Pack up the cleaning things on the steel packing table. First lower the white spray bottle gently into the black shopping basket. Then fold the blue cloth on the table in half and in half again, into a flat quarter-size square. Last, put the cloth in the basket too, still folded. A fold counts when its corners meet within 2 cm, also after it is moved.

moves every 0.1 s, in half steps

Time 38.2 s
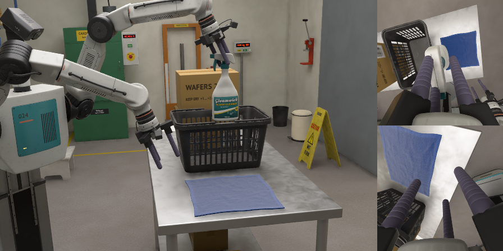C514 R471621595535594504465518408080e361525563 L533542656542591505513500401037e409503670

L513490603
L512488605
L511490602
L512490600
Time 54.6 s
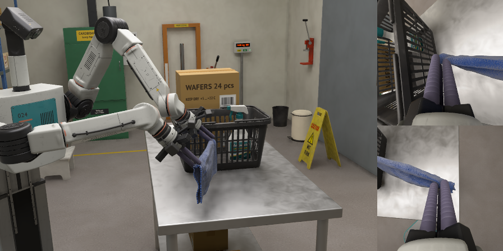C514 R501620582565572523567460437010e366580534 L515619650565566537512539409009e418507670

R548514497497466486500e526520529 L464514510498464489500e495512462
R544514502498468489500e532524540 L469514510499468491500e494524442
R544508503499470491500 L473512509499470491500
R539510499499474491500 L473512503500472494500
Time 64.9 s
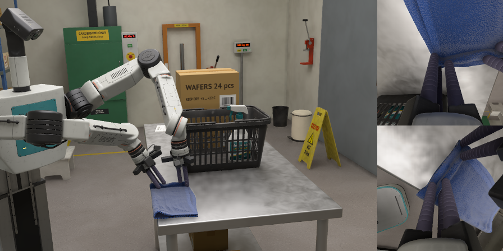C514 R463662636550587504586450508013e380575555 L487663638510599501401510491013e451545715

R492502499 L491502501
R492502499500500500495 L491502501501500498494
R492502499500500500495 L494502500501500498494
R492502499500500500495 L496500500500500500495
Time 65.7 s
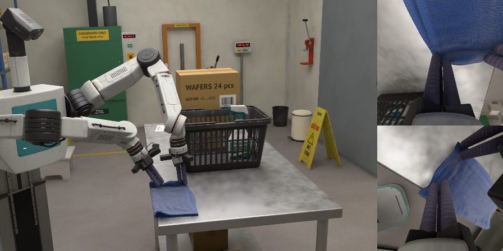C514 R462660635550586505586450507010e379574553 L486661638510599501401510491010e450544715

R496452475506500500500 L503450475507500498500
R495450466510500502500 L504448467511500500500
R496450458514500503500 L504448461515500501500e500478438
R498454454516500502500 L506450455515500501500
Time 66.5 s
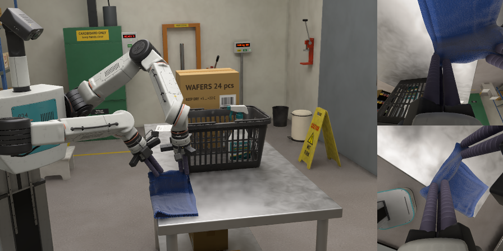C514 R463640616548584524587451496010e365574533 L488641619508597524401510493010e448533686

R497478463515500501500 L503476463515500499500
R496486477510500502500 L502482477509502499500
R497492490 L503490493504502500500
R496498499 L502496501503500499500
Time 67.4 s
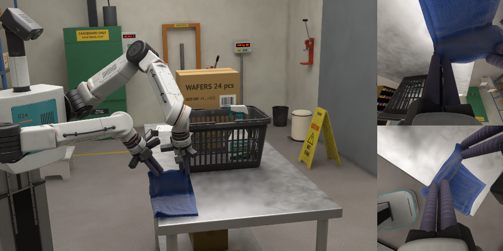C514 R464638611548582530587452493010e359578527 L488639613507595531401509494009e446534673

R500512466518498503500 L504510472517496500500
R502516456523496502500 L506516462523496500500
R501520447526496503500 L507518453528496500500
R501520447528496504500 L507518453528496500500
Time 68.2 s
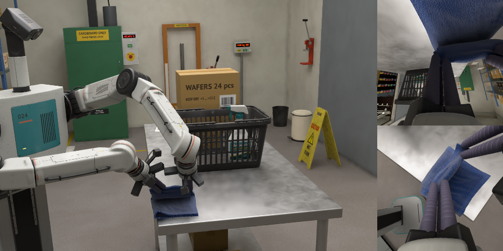C514 R466647592543569558589459482010e347599519 L491648596502580560401508492009e440559635

R499532470514500503500 L505528474515500499500
R499532474512500502500 L505528476511502498500
R497528480 L502524484507502498500
R496520488504500501500 L501516492
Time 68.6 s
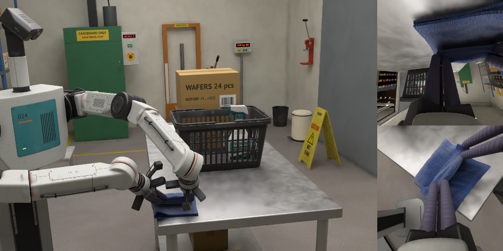C514 R467653586543564564590462478010e345606519 L491654590501574567401508493009e435578625

R497510497 L502506501
hold
hold
R499500502 L502498507
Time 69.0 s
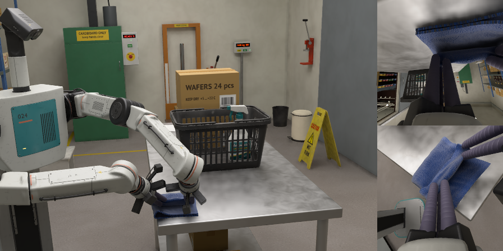C514 R467655585543564564590462478010e344607519 L492656589501574567401508493009e434581624

R502500501499498502511 L506496507501502498511
R502500501 L509496505
R504498500 L507494505
L499498504500500500500
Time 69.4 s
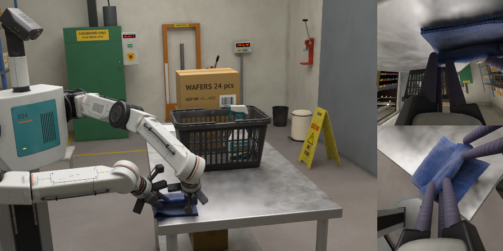C514 R468655585542564564590463479021e346607520 L494656589502574567401508494020e434585623

hold
hold
hold
Le488518487
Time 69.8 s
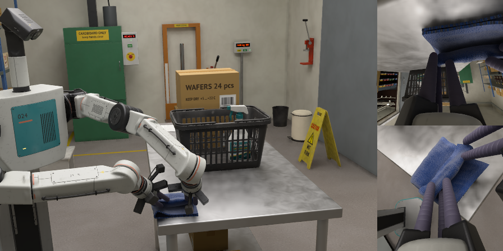C514 R468655585542564564590463479021e346607520 L494656589502574567401508493020e433586622

hold
R497498501500500500519 L494496504500500500519
R499498497 L495494502
R501494492 L496492500498500499500
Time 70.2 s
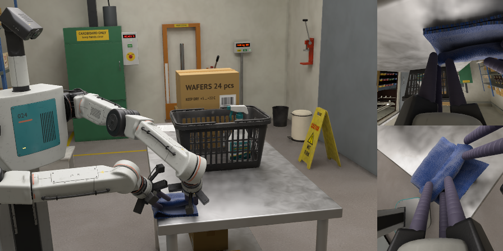C514 R468655585542564564590463479039e346607520 L494655588502574567401508493028e431591621

R501484481492500499500 L495486490492500499500
R502474471482500497500 L498474478484500498500e500470500
R503468465476500495500e507482498 L498466471475500497500e509418503
R501466464474500497500e507454494 L500462472474500497500e510404512
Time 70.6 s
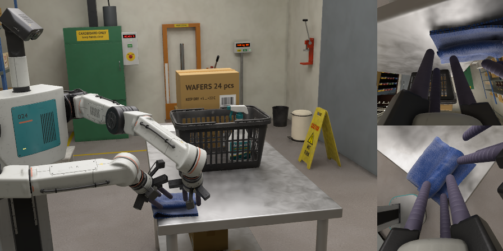C514 R469650578543570557590459483040e346603518 L495651582503581559401509492039e431583620

R503466465472502496500 L499464470472500496500e511422517
R504464465472500496500 L499468468472500496500e511444517
R503470469475500497500 L501470468474500497500
R495474474484500498500 L499478480482498497500
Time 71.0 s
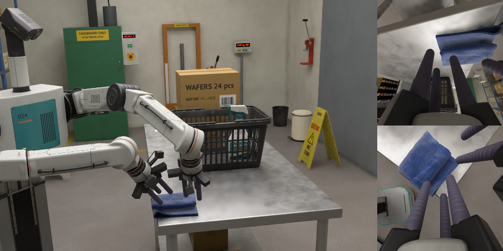C514 R470643571546579542588453492040e346590517 L495644574505591541401510490039e432565625

R478480485 L494488498490492498500
R454476485497500501500 L488496510493484497500
R432464481 L483498517493476495503
R417458477 L479496522491472495500
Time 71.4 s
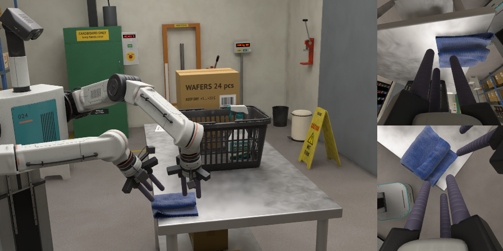C514 R461638566546580539588453493040e338585512 L494643575503593536403512478040e433557628

R410456477 L477496521491468497512
R419458478 L479496522489464494500
R432464481 L479500522488460493510
R445474486 L478500524488454493500
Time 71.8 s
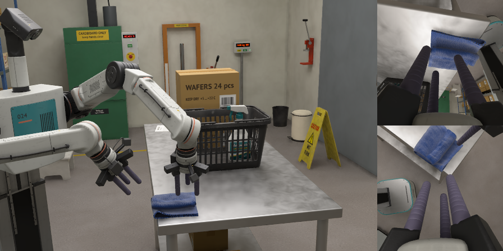C514 R445630561546580539588453493040e321581506 L490643578500595530411514456058e432546633

R459480491 L478502526486450493511
R464480493 L478504526484450492500
R466482494 L476502523484450492510
R466482494 L476502523486448493500
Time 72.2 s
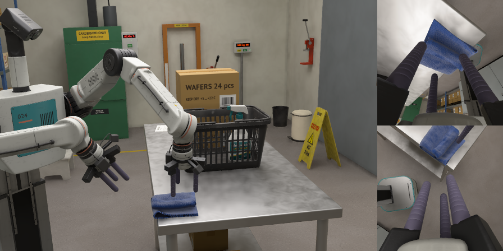C514 R436625558546580539588453493040e312580504 L485644583497598518435511425078e429534639

R467482492 L476502523486448493507
R467482492 L480502525486450493500
R469484493 L481502523486452493500
R474486495 L484500520489462496500
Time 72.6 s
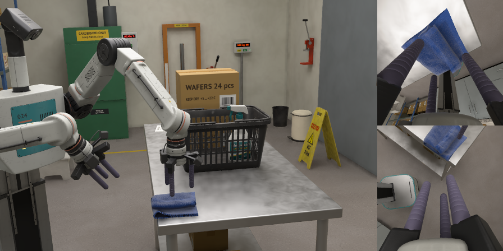C514 R428622556545580539588453493040e305579503 L480645588499600504474504403090e423525643

R484490498 L489500513493474497500
R491494501 L495500509494484498500
hold
L499498502500500500500
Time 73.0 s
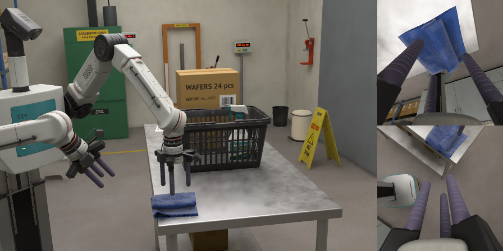C514 R426620555545580539588453493040e303578503 L478645590500600500488500401090e421522645

L499498502
hold
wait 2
R500498504 L500498504
hold
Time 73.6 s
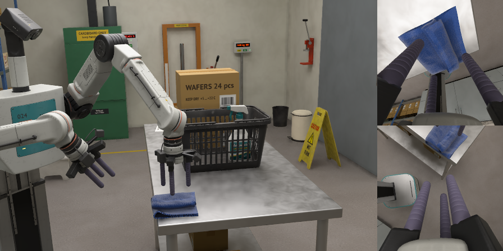C514 R426620555545580539588453493040e303578503 L478645590500600500487500401090e421522645

R500498504
hold
hold
L497502507498496499476
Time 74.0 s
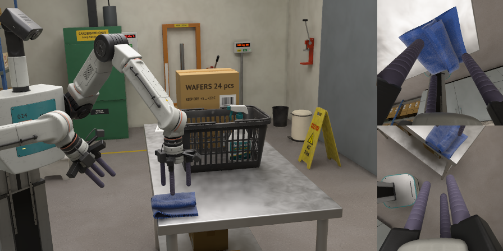C514 R426620556545580539588453493040e303578503 L478645590500600500487500401090e421522645

L497506514498492499460
L495510519496486500460
L493514523494480500460
L493514525494480500460
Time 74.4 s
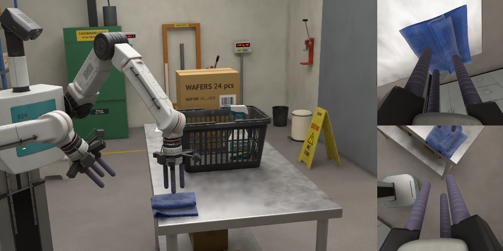C514 R426620555545580539588453493040e303578503 L477648593500600497497497400050e421521646

L493514525496480500466
L493516525496482500500
L494522521496486500500
L497530514498490499500
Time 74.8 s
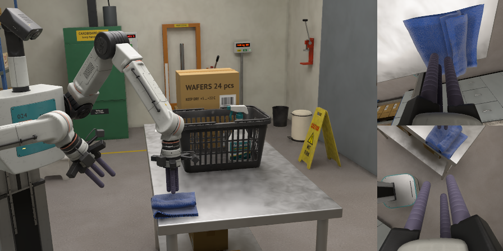C514 R426620556545580539588453493040e303578503 L476653598501600493512493401016e421520648

L499538508
L499536502
L499530502
L499520502498500499500
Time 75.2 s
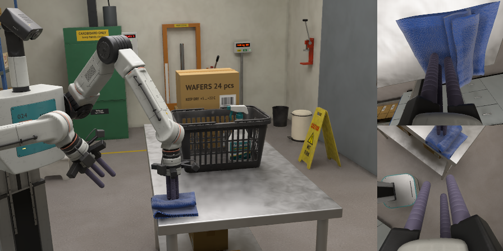C514 R426620555545580539588453493040e303578503 L476661599501600494513494401016e424524645

L499510504
L497506503
hold
R499500502 L499502502
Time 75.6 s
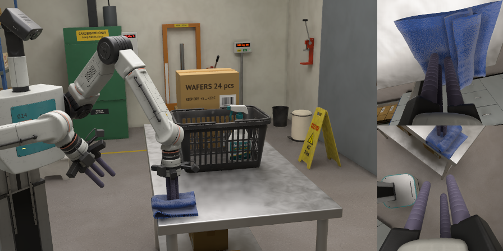C514 R426620556545580539588453493040e303578503 L476661599502600493513493401016e424524645

hold
L499502502500500500517
L499502497
L498500493500500500528
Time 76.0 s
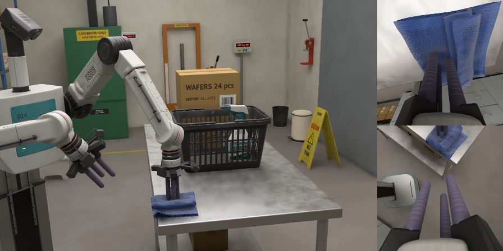C514 R426620556545580539588453493040e303578503 L476661598502600493513493401021e424524645

L500500489
L501502492499500502512
L501502492
L499500491500500500512
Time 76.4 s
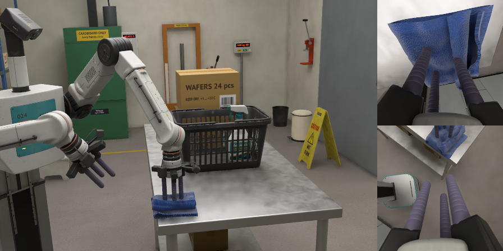C514 R426620556545580539588453493040e303578503 L477661595501600493513493401058e424525644

L500500489
L499502491500500500512
L500500489
L499500491500500500511
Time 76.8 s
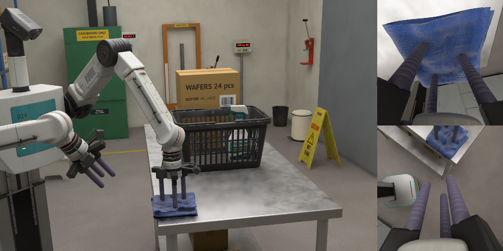C514 R426620556545580539588453493040e303578503 L477661593501600494513493401081e424526642

L500500489
L500500489500500500512
L500500489
L499500491499500502511
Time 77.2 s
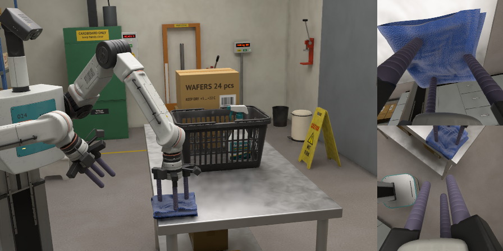C514 R426620556545580539588453493040e303578503 L477661590501600494513494401097e423527640

L500500489
L501500492498500499505
L500500489
L500500489
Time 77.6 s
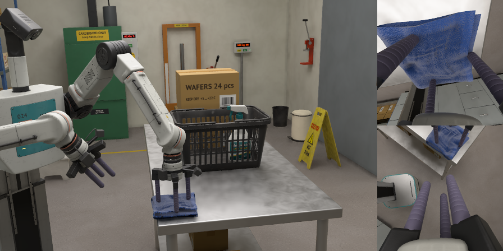C514 R426620556545580539588453493040e303578503 L478661587501600494513494401112e423528639

hold
hold
hold
hold
L497490501
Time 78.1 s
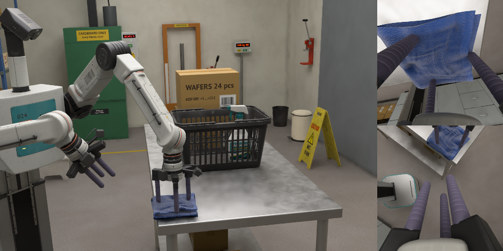C514 R426620556545580539588453493040e303578503 L478661587501600494513493401112e423529639

L497480501500502500490
L499474502502508501490
L500470504502514501490
L499472508504524500481
